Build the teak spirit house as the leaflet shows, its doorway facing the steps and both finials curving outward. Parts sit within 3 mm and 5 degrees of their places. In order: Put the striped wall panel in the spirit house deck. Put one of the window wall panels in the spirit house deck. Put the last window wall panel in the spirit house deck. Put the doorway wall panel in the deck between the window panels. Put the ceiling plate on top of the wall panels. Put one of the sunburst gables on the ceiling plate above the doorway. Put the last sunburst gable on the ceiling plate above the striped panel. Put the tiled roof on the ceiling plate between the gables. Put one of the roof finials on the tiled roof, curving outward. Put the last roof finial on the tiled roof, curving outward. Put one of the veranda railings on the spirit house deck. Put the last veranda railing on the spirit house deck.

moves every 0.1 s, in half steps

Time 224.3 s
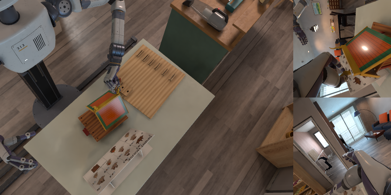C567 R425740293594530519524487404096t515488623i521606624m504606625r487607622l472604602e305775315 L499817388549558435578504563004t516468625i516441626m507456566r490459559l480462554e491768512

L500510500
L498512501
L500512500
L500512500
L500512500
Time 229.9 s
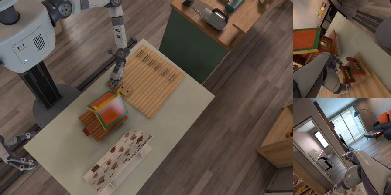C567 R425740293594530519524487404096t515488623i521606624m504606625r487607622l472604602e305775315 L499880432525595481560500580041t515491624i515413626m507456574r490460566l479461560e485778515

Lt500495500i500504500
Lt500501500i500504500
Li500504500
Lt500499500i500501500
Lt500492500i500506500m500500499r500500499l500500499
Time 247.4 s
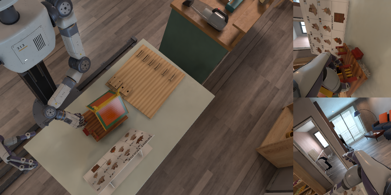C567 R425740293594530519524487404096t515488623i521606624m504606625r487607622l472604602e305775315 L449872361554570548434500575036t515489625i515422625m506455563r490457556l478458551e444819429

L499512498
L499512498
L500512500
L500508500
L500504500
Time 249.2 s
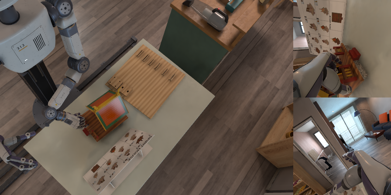C567 R425740293594530519524487404096t515488623i521606624m504606625r487607622l472604602e305775315 L449875361554570548434500575051t515498625i514408625m506457574r490459564l478460557e443819429

L492484494i501501500r500500502e514492485
L491466490r500500502l501500501e521486481
L497450490e522488485
L505438494l500500501e523490495
L518436505l500501501e533492504
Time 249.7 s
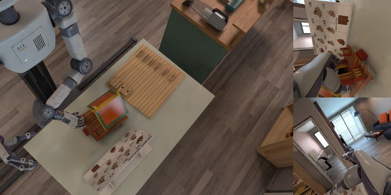C567 R425740293594530519524487404096t515488623i521606624m504606625r487607622l472604602e305775315 L449863359554570547434500575050t515498625i515409625m506456574r490460566l479460559e447817426

L526442509
L521460508
L509474503
L502488499
L499496498
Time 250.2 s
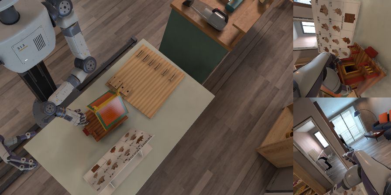C567 R425740293594530519524487404096t515488623i521606624m504606625r487607622l472604602e305775315 L452855361554570547434500575050t515498625i515409625m506456574r490460566l479461559e453816427

hold
hold
L494498495500506500500
L488494489500512500500
L481490481500520500500
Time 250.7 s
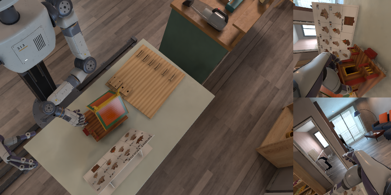C567 R425740293594530519524487404096t515488623i521606624m504606625r487607622l472604602e305775315 L451854359556570545438500579050t515498625i515409625m506456574r490460566l479461559e453816427

L475488474500524500500
L473486473500526500500
L475484472500528500500
L475484472500528500500
L475486474500528500500
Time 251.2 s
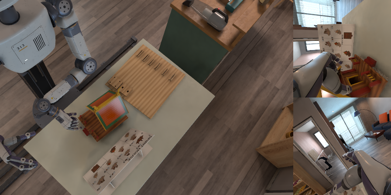C567 R425740293594530519524487404096t515488623i521606624m504606625r487607622l472604602e305775315 L444850351566569530459500591050t515498625i515409625m506456574r490460566l479461559e454814424

L473486475498528501500e512488490
L476486476498526501500e513488489
L481490481500520500500
L487494485500514500500
L491496492
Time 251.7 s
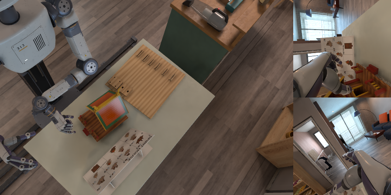C567 R425740293594530519524487404096t515488623i521606624m504606625r487607622l472604602e305775315 L439848345570569517477500597050t515498625i515409625m506456574r490460566l479461559e456812422

hold
hold
hold
hold
hold
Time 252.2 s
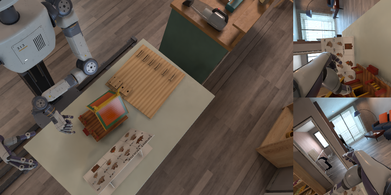C567 R425740293594530519524487404096t515488623i521606624m504606625r487607622l472604602e305775315 L439848345570569517477500597050t515498625i515409625m506456574r490460566l479461559e456812422

hold
hold
hold
hold
hold
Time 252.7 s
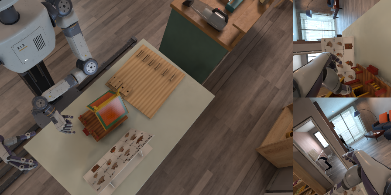C567 R425740293594530519524487404096t515488623i521606624m504606625r487607622l472604602e305775315 L439848345570569517477500597050t515498625i515409625m506456574r490460566l479461559e456812422

done
